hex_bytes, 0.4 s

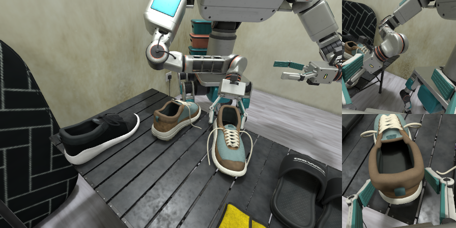R 242 417 519, -18 71 -69, -98 -7 18, 110. L 454 230 661, -95 7 30, 30 2 95, 144. Camera 952, 2 59 81, 100 -4 0

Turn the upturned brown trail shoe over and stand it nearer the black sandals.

86481565E8008008001F2800800800800800800000
